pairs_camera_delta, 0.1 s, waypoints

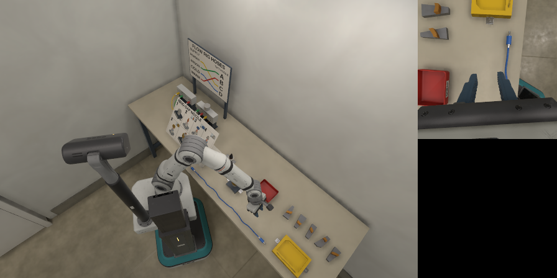R 268 392 1181, 26 70 66, -64 64 -43, 35. Base. Camera 2195, 1 -57 -82

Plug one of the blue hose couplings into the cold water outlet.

position x=+28 y=+106 z=+0 rotation rx=-0.6 ry=+3.9 rz=+6.2 | base forward=+0 left=+0 turn_left=+0.0
